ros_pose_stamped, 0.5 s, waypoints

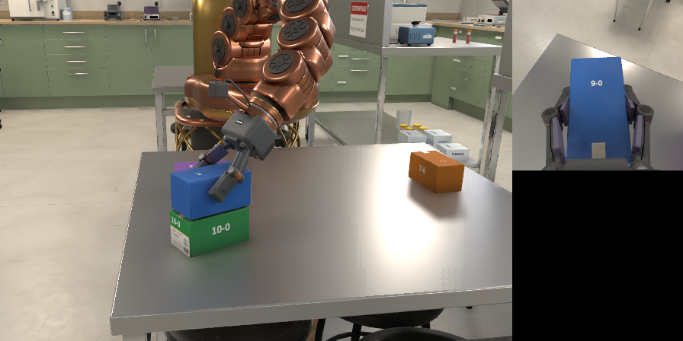R 787 -147 98, 34 -66 -67, -89 -46 0, 61. Camera 1563 -190 376, -94 15 -31, 15 99 1
pose: {position: {x: 0.7875, y: -0.1472, z: 0.0980}, orientation: {x: 0.780, y: -0.476, z: 0.347, w: 0.210}}
gripper: {position: 0.0611}

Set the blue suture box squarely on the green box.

pose: {position: {x: 0.7871, y: -0.1481, z: 0.0900}, orientation: {x: 0.780, y: -0.476, z: 0.347, w: 0.211}}
gripper: {position: 0.0854}
